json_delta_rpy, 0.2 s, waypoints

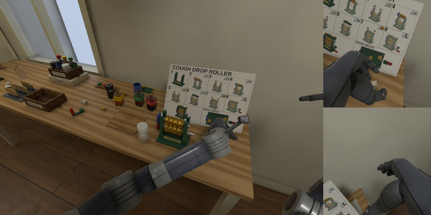R 536 -488 311, 77 30 -57, 36 -93 0, 96, tips 15 -12 123, 21 106 124, 4 106 125, -13 107 122, -28 104 102. L 553 -278 108, 22 -73 -64, -96 -27 -2, 24, tips 15 -20 124, 15 -74 125, 7 -43 74, -10 -40 66, -21 -39 60. Base. Camera 120 1 582, 78 3 -63, 4 -100 0

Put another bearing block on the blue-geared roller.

{"right": {"position": {"x": 0.1, "y": 0.0, "z": 0.0}, "rotation": {"roll": -0.1, "pitch": 0.0, "yaw": 0.0}, "thumb": {"thumb_x": 0.0, "thumb_y": 0.1, "thumb_z": 0.0}, "index": {"index_x": 0.0, "index_y": -0.1, "index_z": 0.0}, "ring": {"ring_x": 0.0, "ring_y": -0.1, "ring_z": 0.0}}, "left": {"position": {"x": -8.5, "y": -2.1, "z": -13.8}, "rotation": {"roll": -1.2, "pitch": 1.0, "yaw": -0.3}, "grip": 0.22, "thumb": {"thumb_x": 0.5, "thumb_y": -3.3, "thumb_z": -0.4}, "index": {"index_x": 0.5, "index_y": 7.0, "index_z": -0.4}, "middle": {"middle_x": 0.0, "middle_y": 0.0, "middle_z": -1.0}, "ring": {"ring_x": -0.6, "ring_y": 0.0, "ring_z": -0.8}, "little": {"little_x": 0.1, "little_y": 0.0, "little_z": -1.0}}, "base": {"forward": 0.0, "left": 0.1, "turn_left": 0.0}}
